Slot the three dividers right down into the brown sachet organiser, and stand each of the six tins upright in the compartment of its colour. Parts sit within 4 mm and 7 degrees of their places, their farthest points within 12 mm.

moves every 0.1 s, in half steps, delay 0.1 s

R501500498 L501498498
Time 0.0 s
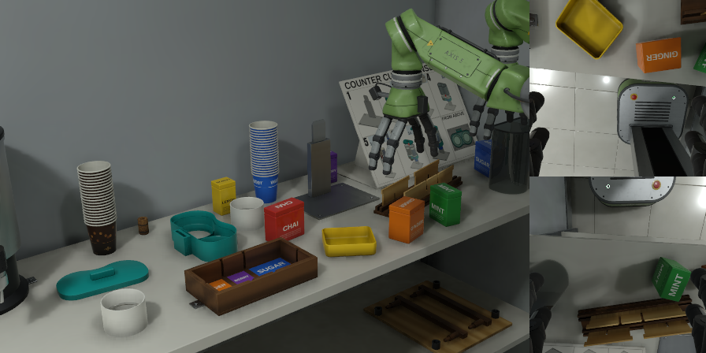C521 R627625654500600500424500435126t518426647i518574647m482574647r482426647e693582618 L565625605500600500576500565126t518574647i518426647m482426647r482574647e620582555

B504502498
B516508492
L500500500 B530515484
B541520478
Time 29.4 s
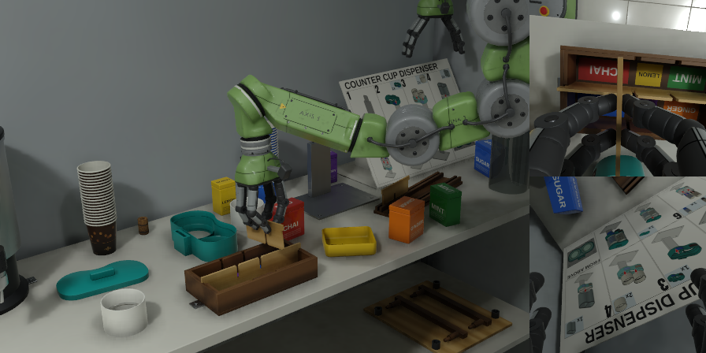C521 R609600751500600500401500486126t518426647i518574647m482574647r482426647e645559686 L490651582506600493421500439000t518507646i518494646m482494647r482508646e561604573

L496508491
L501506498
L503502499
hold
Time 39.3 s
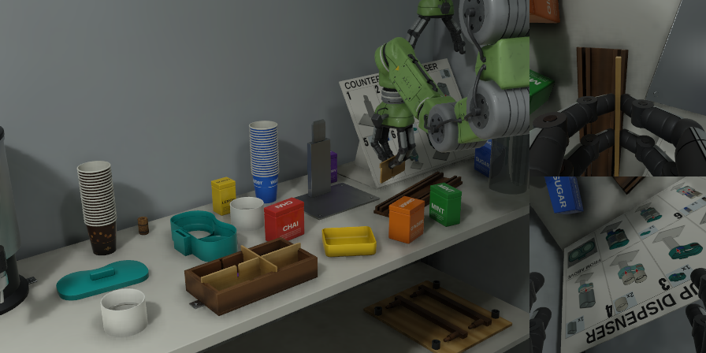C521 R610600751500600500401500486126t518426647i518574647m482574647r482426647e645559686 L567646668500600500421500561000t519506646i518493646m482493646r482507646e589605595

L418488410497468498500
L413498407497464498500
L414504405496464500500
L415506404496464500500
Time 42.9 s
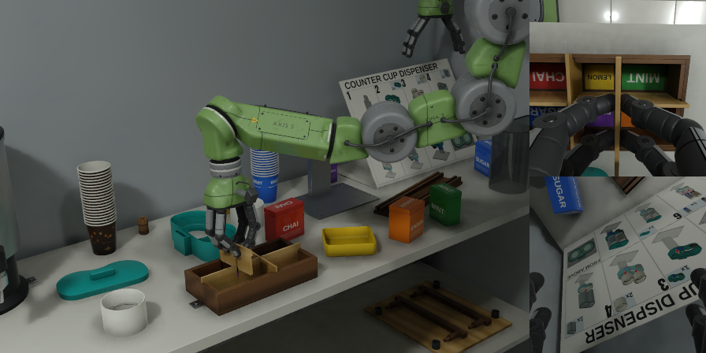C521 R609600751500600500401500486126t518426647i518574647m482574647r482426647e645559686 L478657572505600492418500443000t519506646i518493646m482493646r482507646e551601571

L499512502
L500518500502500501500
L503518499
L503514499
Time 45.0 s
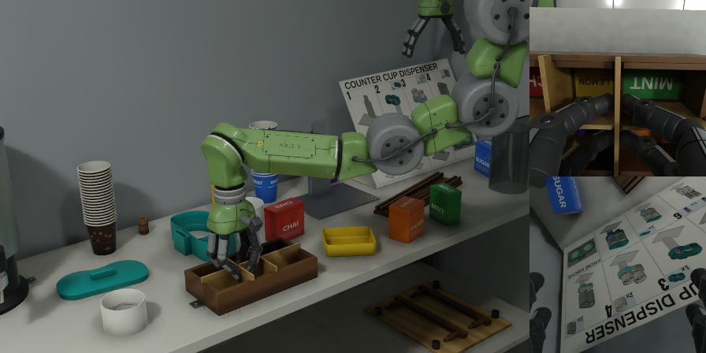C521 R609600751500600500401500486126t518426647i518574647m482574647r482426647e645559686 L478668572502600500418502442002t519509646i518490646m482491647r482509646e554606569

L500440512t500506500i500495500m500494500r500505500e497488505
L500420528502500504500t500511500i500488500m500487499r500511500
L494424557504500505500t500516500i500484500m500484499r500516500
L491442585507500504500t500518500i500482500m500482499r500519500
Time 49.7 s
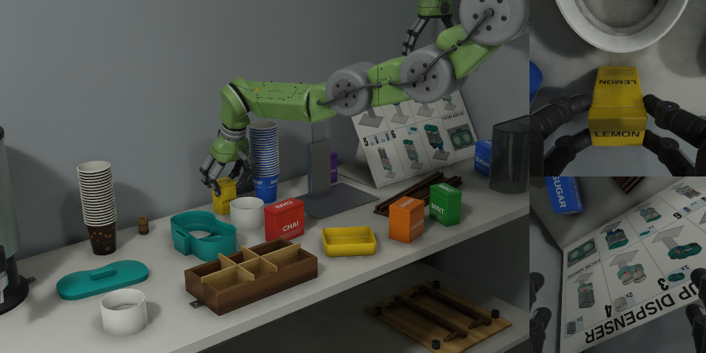C521 R609600751500600500401500486126t518426647i518574647m482574647r482426647e645559686 L466662671479594528419499442040t519528646i518471646m482472646r482528646e542589608

Lt500475491r500466486
hold
L504488498
L504472498
L504446498
L504416498
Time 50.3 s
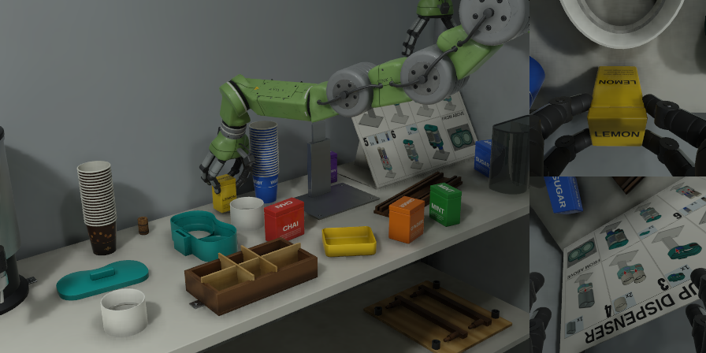C521 R609600751500600500401500486126t518426647i518574647m482574647r482426647e645559686 L466658671479594528419499441040t519527646i518471646m482472646r482528646e542589608

L503402490499494497500
L506404478498484492500
L512426460499470486500
L515454444498454480500
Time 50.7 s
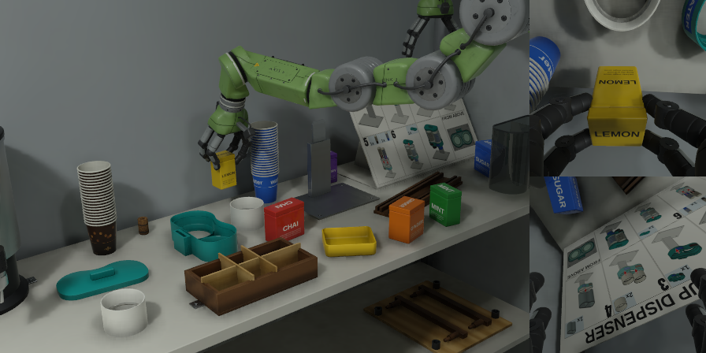C521 R609600751500600500401500486126t518426647i518574647m482574647r482426647e645559686 L467640669480594526424502436040t519527646i518471646m482472646r482528646e543585606

L516482426498438476500
L517496417497430473500
L519502413496426475500
L520502412495422476500e505500473
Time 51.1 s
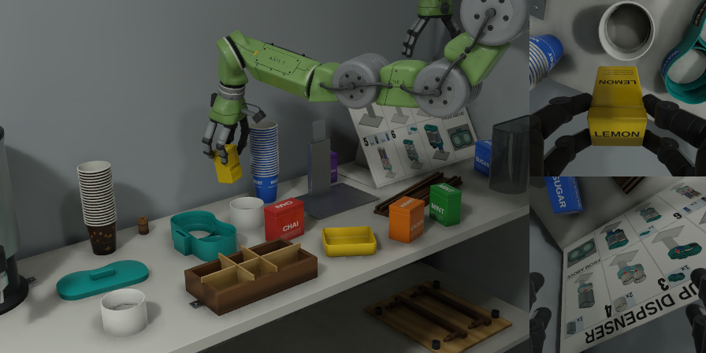C521 R609600751500600500401500486126t518426647i518574647m482574647r482426647e645559686 L470637654486597518459511410040t519527646i518471646m482472646r482528646e545584600

L521504413494420478500
L521504413493420480500
L521502410491420481500
L521502410490420482500
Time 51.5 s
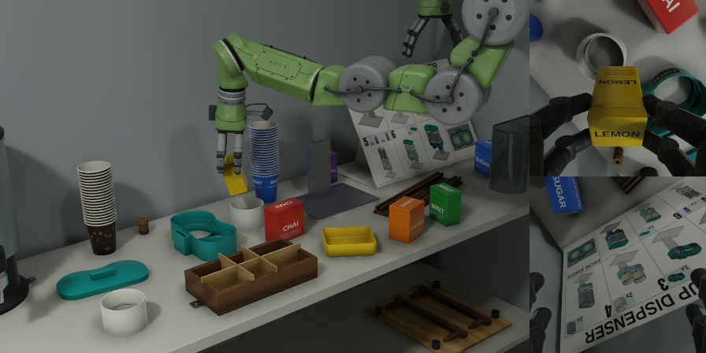C521 R609600751500600500401500486126t518426647i518574647m482574647r482426647e645559686 L474637636493599508515509402040t519527646i518471646m482472646r482528646e547583594

L520504412488420486500
L521504410487420487500
L521502413486420489500e503496476
L521502413483422493500e503504476
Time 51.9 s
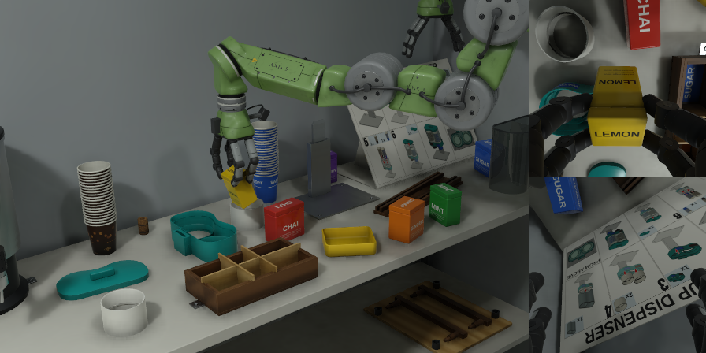C521 R609600751500600500401500486126t518426647i518574647m482574647r482426647e645559686 L478638618501600498566499425040t519527646i518471646m482472646r482528646e549581588

L520504414481422493500e502508478
L519502413480422495500e502502478
L520504414480422498500e502504478
L520504414478422501500
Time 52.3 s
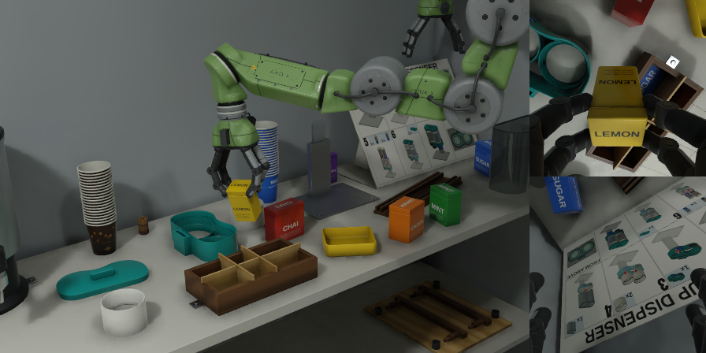C521 R609600751500600500401500486126t518426647i518574647m482574647r482426647e645559686 L481639600508599488595489472040t519527646i518471646m482472646r482528646e550582582

L520506414476422502500
L519508416475424504500e501504479
L519512421475430506500e501510482
L518516427475438506500e500510484
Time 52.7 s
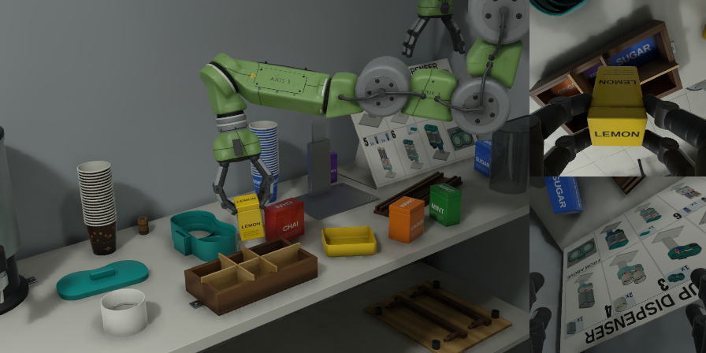C521 R609600751500600500401500486126t518426647i518574647m482574647r482426647e645559686 L485641582515596479596491528040t519527646i518471646m482472646r482528646e551583577

L514512441479450504500
L513514459485466503500
L509506477492482502500
L505502491
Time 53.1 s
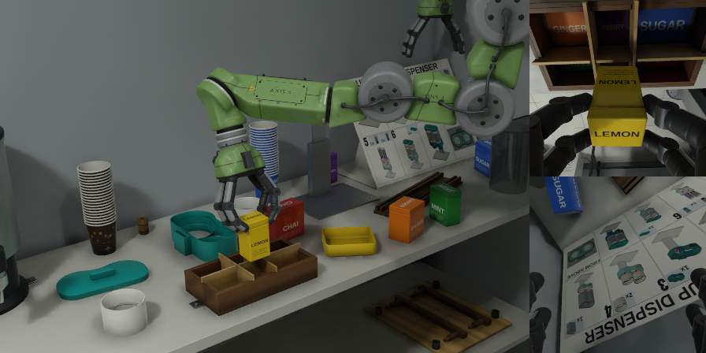C521 R609600751500600500401500486126t518426647i518574647m482574647r482426647e645559686 L487644571521594472582499557040t519527646i518471646m482472646r482528646e551583575

hold
L502498501500500500500
hold
hold
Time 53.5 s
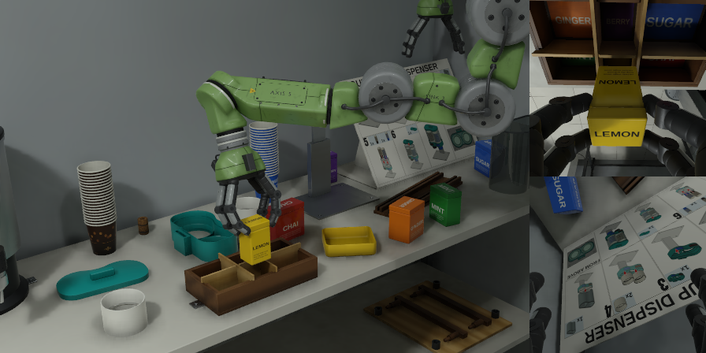C521 R609600751500600500401500486126t518426647i518574647m482574647r482426647e645559686 L488644571521594472581499558040t519527646i518471646m482472646r482528646e551583575

hold
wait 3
L502506501
L502516501502502501500
L502536501
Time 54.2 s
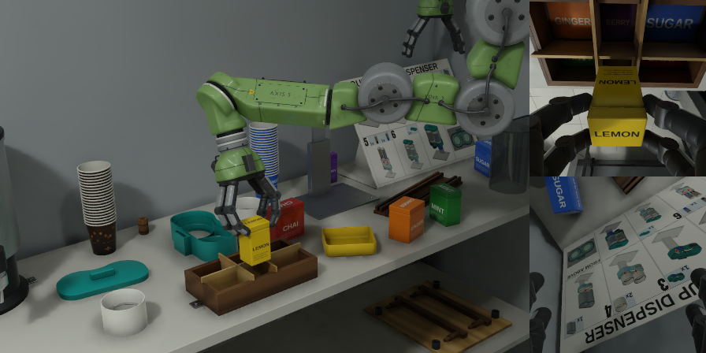C521 R609600751500600500401500486126t518426647i518574647m482574647r482426647e645559686 L487646571521594472582499558040t519527646i518471646m482472646r482528646e551584575

L503552499
L503562499
L501558498
L503540499
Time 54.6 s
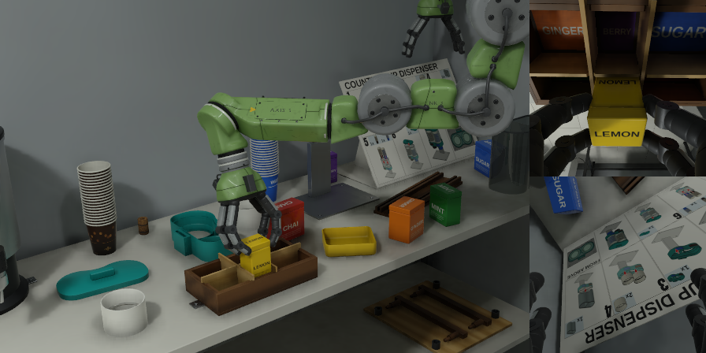C521 R609600751500600500401500486126t518426647i518574647m482574647r482426647e645559686 L487658571521594472582499557040t519527646i518471646m482472646r482528646e550590575

L503520499
L502506501
hold
hold
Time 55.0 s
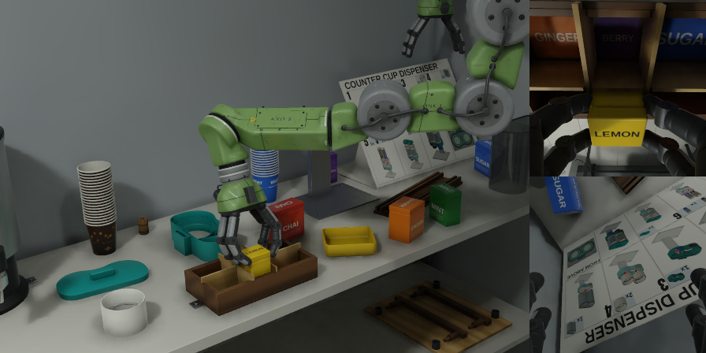C521 R609600751500600500401500486126t518426647i518574647m482574647r482426647e645559686 L487660571520594472582500557040t519528646i518471646m482472646r482528646e550591575

hold
Lt500481494i500528491m500527491r500473491
L503500499t500493498i500510498m500510498r500490498
Lt500501500i500499500m500499500r500501500
L503496499t500501500i500499500m500499500r500501500
L503486499t500501500i500498500m500498500r500501500
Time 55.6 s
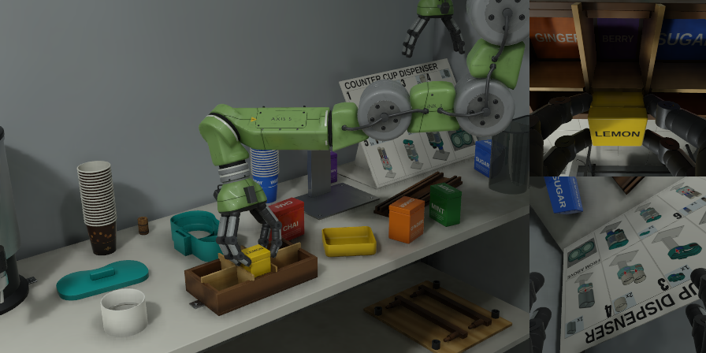C521 R609600751500600500401500486126t518426647i518574647m482574647r482426647e645559686 L487660571520594472582500557043t519530646i518470646m482470646r482530646e550591575

L503468499t500502500i500498500m500498500r500501500
L506444510t500506500i500495500m500495500r500505500
L509426524502500501500t500510500i500491500m500490500r500510500
Re498498503 L517422550505500503500m500492500r500509500e514480515
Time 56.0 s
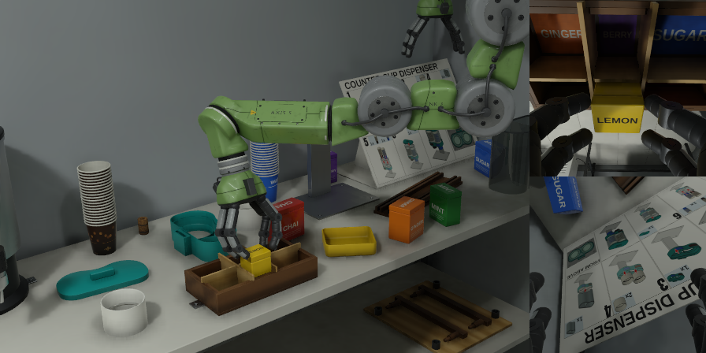C521 R609600751500600500401500486126t518426647i518574647m482574647r482426647e645559686 L488653572520594472582499557051t519534646i518466646m482467646r482533646e552586576

L524428574509500505500i500495500e520484521
L528438598510502506500
L529444612512502507500e521472531
L531454616515502506500e518486532
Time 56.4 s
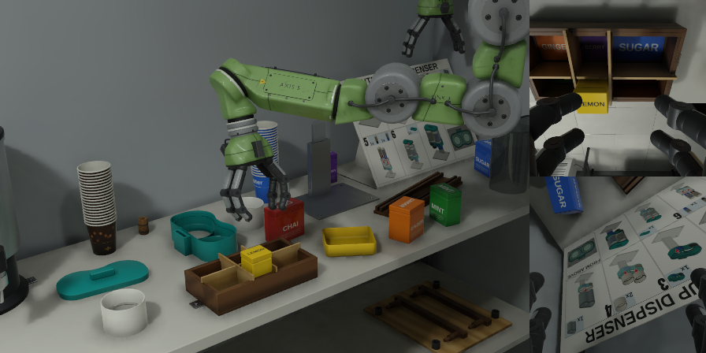C521 R609600751500600500401500486126t518426647i518574647m482574647r482426647e645559686 L492639589515596478583500556064t519540646i518460646m482460646r482540646e557582581

L531454616515502506500e516488532
L533456617515502506500e512484535
L533458617515502506500e511488537
L532462619514502508500e507490539
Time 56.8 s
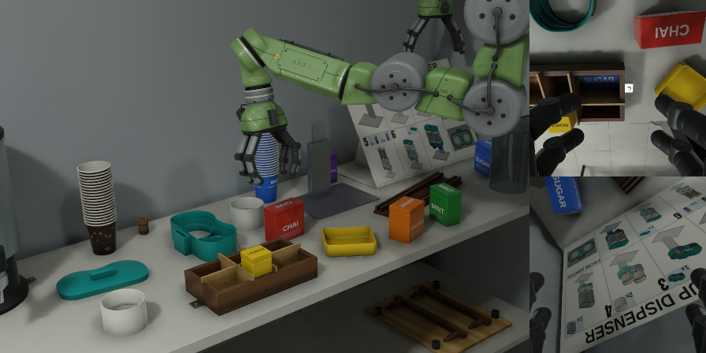C521 R609600751500600500401500486126t518426647i518574647m482574647r482426647e645559686 L498630613510599487584499555064t519540646i518460646m482460646r482540646e561580587

L534466620514502508500e505490542
L534470620514502508500e505488542
L534472620515502506500e504490544
L532474619515502506500e502486548
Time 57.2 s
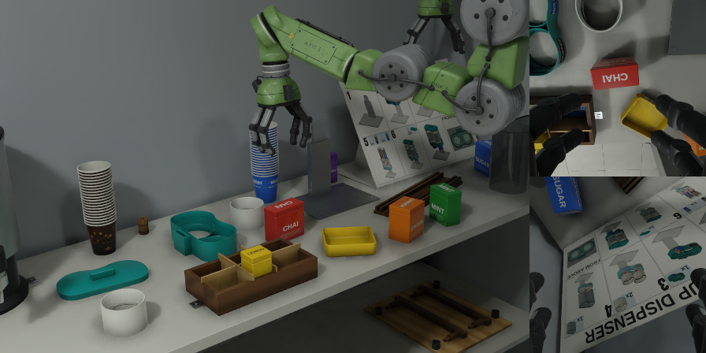C521 R609600751500600500401500486126t518426647i518574647m482574647r482426647e645559686 L505624638504600496585499553064t519540646i518460646m482460646r482540646e562578596

L531472621516502509500e504486549
Re498498503 L531474621516502509500e503490553
L534476620516502509500
L534478620516502509500
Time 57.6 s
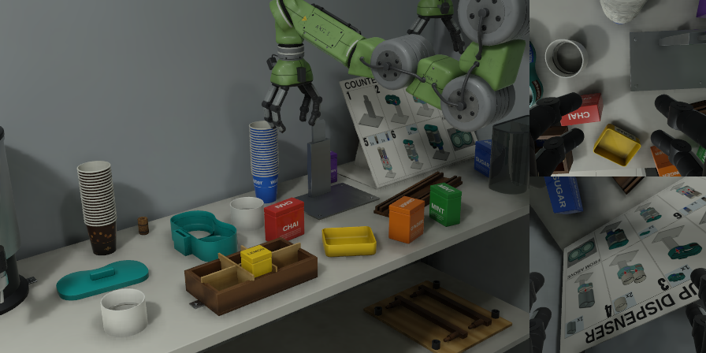C521 R609600751500600500401500486126t518426647i518574647m482574647r482426647e645559686 L511618664499600505585499552064t519540646i518460646m482460646r482540646e563575607

L531480621514502511500
L531494621514504511500
L530508618516504509500
L528530610516502509500
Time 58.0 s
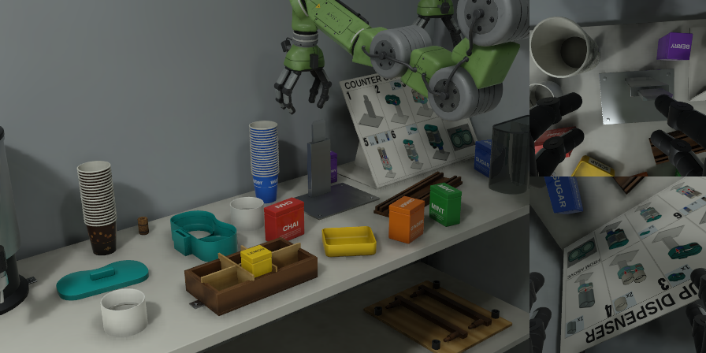C521 R609600751500600500401500486126t518426647i518574647m482574647r482426647e645559686 L518616689492599514586499550064t519540646i518460646m482460646r482540646e565573619

L526550601514502508500
L522576585511502509500
L519590567509500508500
L513598545507500504500
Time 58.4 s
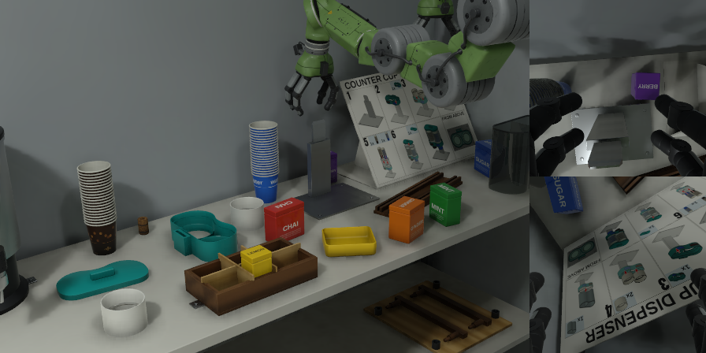C521 R609600751500600500401500486126t518426647i518574647m482574647r482426647e645559686 L523628710488597521587500549064t519540646i518460646m482460646r482540646e567576629

L510594527
L506570513
L506546506503500502500
L511538509
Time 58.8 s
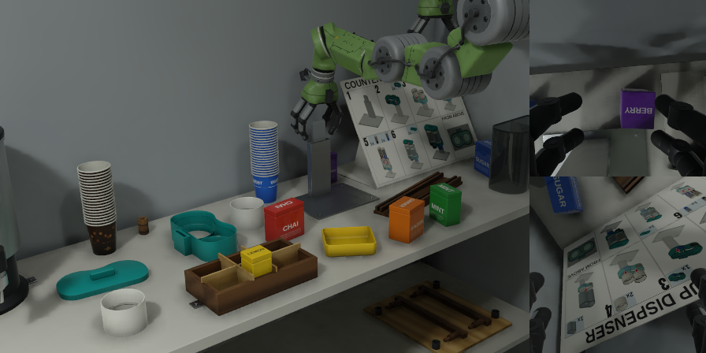C521 R609600751500600500401500486126t518426647i518574647m482574647r482426647e645559686 L525644716487596523587500549064t519540646i518460646m482460646r482540646e567580631

L516540512
L513526510
L506510501
hold
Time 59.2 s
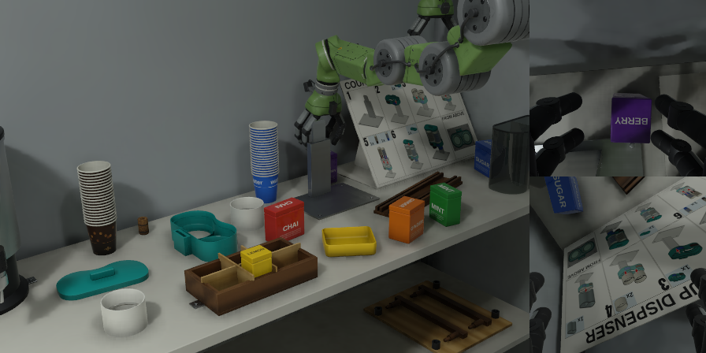C521 R609600751500600500401500486126t518426647i518574647m482574647r482426647e645558686 L528651719486596524587500549064t519540646i518460646m482460646r482540646e568581633

hold
hold
hold
L499498495
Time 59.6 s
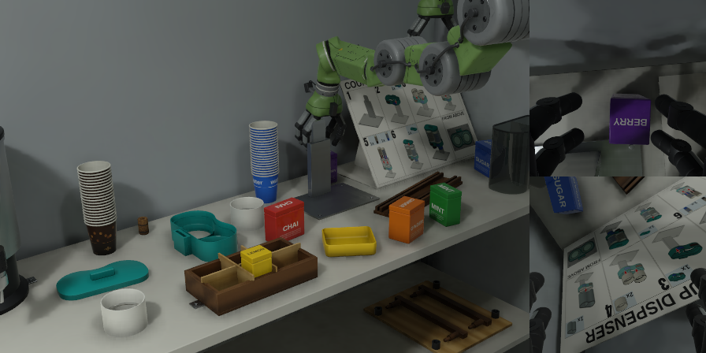C521 R609600751500600500401500486126t518426647i518574647m482574647r482426647e645558686 L528651718486596524587500549064t519540646i518460646m482460646r482540646e568581633

hold
L499498495
hold
hold
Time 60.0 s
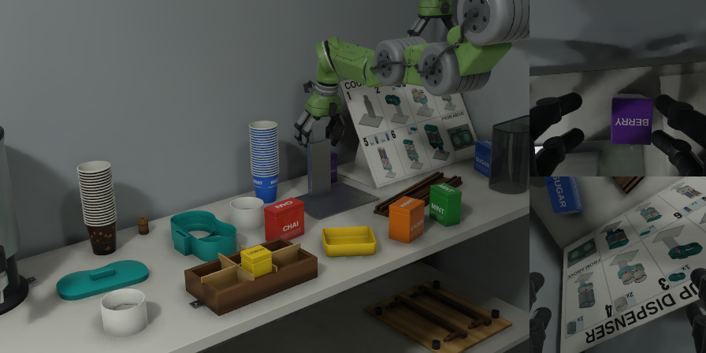C521 R609600751500600500401500486126t518426647i518574647m482574647r482426647e645558686 L527651718486596524587500549064t519540646i518460646m482460646r482540646e568582633

hold
L514504496500502500500
L523512497500504500500
L524518498
L517522498
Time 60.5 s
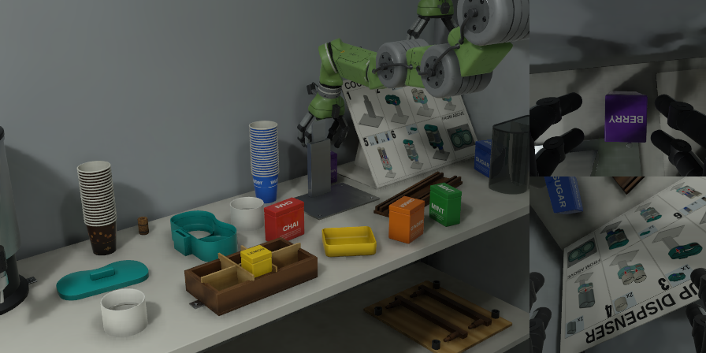C521 R609600751500600500401500486126t518426647i518574647m482574647r482426647e645558686 L530654718487596524588500548064t519540646i518460646m482460646r482540646e570583632

L511528497
L506530497
L503520495
hold
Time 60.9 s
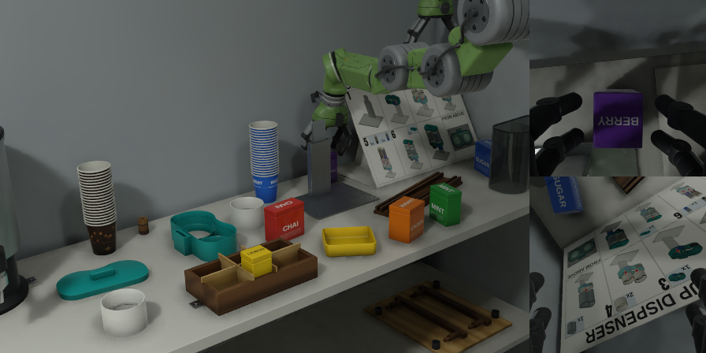C521 R609600751500600500401500486126t518426647i518574647m482574647r482426647e645558686 L532659718487596524588500548064t519540646i518460646m482460646r482540646e570585633

hold
hold
L502508497t500495500i500505500m500505500r500495500
L502516497
L502514497t500495500
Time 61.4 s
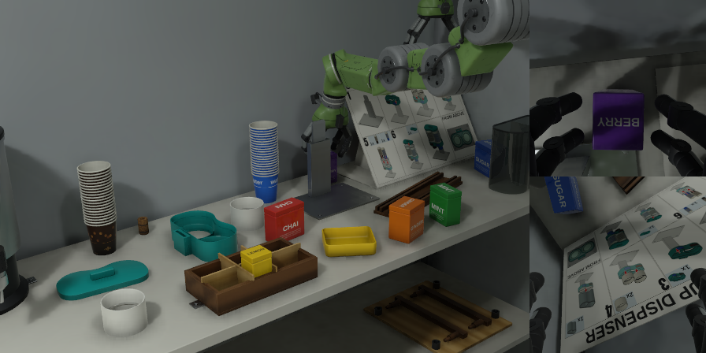C521 R609600751500600500401500486126t518426647i518574647m482574647r482426647e645559686 L532661718487596524588500548060t519538646i518462646m482462646r482539646e570585633

Lt500495500i500505500m500505500r500495500
Lt500495500i500505500m500505500r500495500
Lt500495500i500505500
Lt500495500i500505500m500504500r500495500
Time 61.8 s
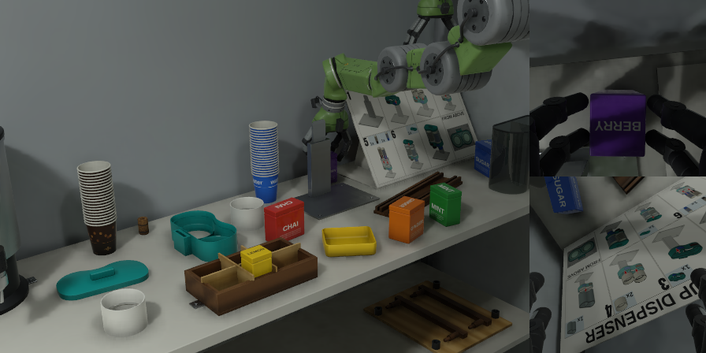C521 R609600751500600500401500486126t518426647i518574647m482574647r482426647e645558686 L532662719487596524588500548048t519532646i518467646m482467646r482533646e570585633

Lt500495500i500505500m500504500r500495500
Lt500501500i500500501m500504500
Lt500496499i500506499m500506499r500494499
L500496496t500486496i500521494m500520495r500481495
L494484499t500476492i500533487m500532488r500468488
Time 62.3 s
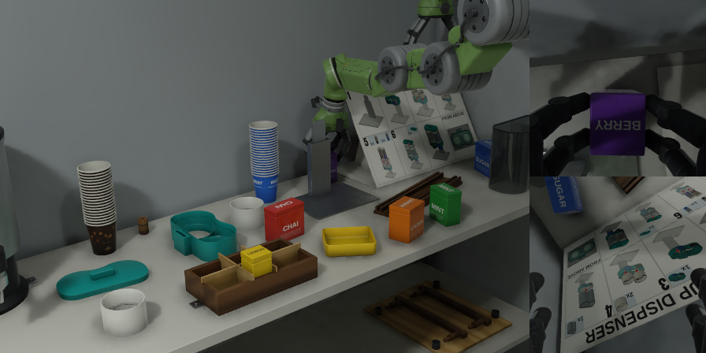C521 R609600751500600500401500486126t518426647i518574647m482574647r482426647e645558686 L532662718487596524588500548042t519529646i518471647m482471646r482529646e570585633

L485464503t500474491i500536485m500535486r500464486
L474436496
L470412484e487482487
L468390472500502500500r500466486e484486484
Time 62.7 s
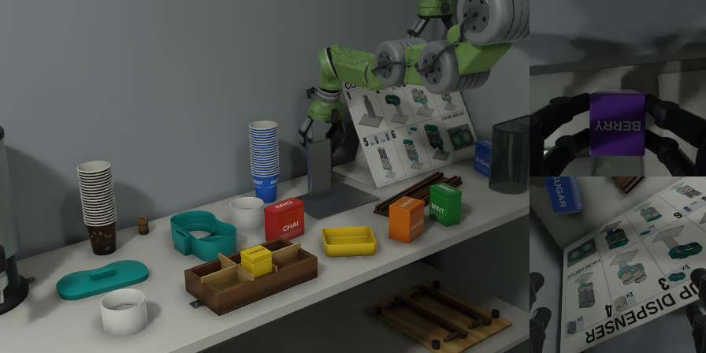C521 R609600751500600500401500486126t518426647i518574647m482574647r482426647e645558686 L527651718487596524588500548040t519528646i518471646m482472646r482528646e568582632

L470380464499506502500
L476374462497512501500
L479374460495516501500
Re496508507 L477376456492524502500
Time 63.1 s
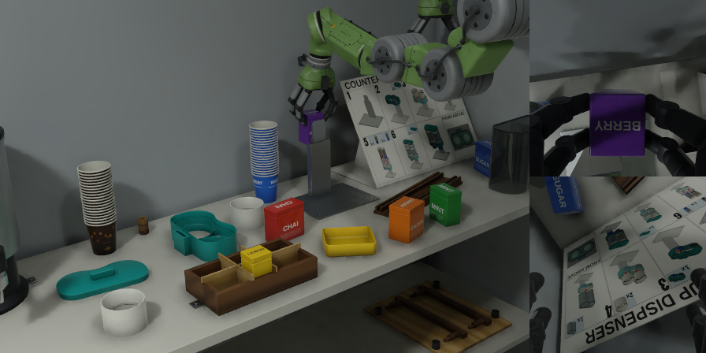C521 R609600751500600500401500486126t518426647i518574647m482574647r482426647e645558686 L522626711488596524591501541040t519528646i518471646m482472646r482528646e566576628

L472384449489530503500
L465400437487540502500
L460420426486548504500
L457446412485556503500
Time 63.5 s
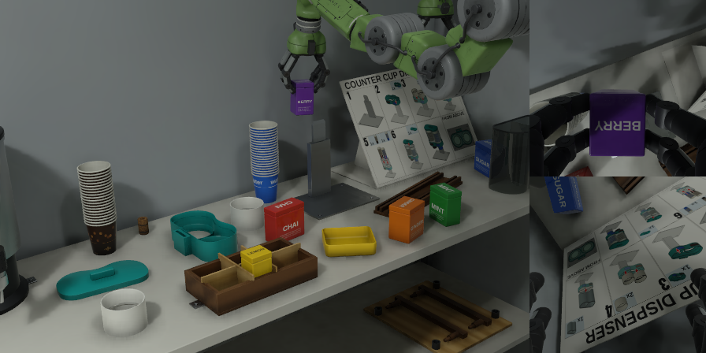C521 R609600751500600500401500486126t518426647i518574647m482574647r482426647e645559686 L515606700491598520599506515040t519528646i518471646m482472646r482528646e561566624

L456468405485562503500
L457488400485566503500
L459500397485568503500
L463510394486570501500
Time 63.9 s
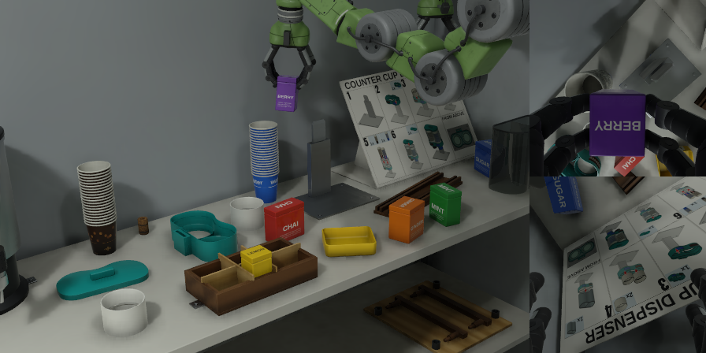C521 R609600751500600500401500486126t518426647i518574647m482574647r482426647e645559686 L506602680496599513595508470040t519528646i518471646m482472646r482528646e556566616

L465516394487568499500
L468522393487568499500
L470524394488568497500
L472526393489570496500
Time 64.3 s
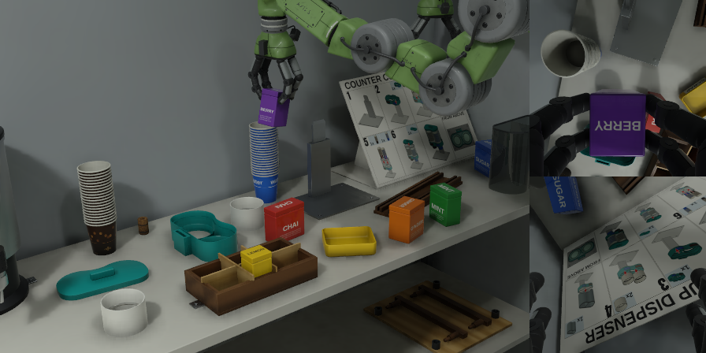C521 R609600751500600500401500486126t518426647i518574647m482574647r482426647e645559686 L499606659500600506570504428040t519528646i518471646m482472646r482528646e554569607

L474526394489568496500
L477530393490568494500
L477532393491568492500
L479534395492566490500
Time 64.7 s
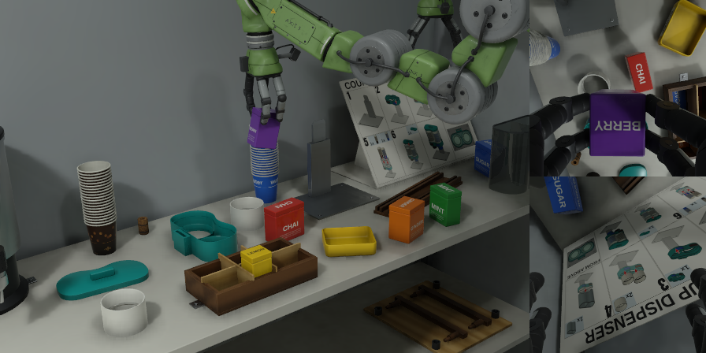C521 R609600751500600500401500486126t518426647i518574647m482574647r482426647e645559686 L493612637505600498528496404040t519528646i518471646m482472646r482528646e552573598

L479538395492566490500
L479542397494564490500
L479544397495564488500
L479546397495564488500
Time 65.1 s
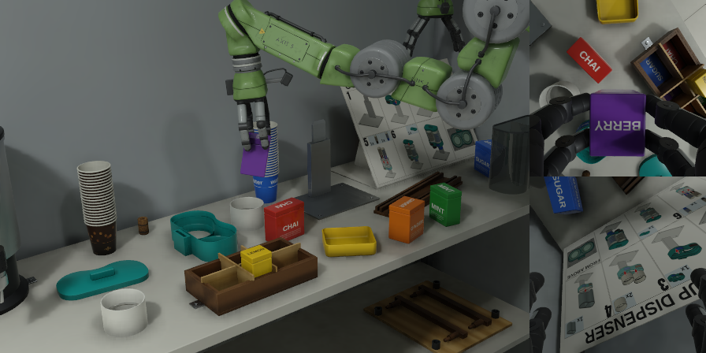C521 R609600751500600500401500486126t518426647i518574647m482574647r482426647e645559686 L488621615510599491482492402040t519528646i518471646m482472646r482528646e550577589

L478548399495564488500
L479548402496564486500
L478546403497564485500
L478542411497558485500
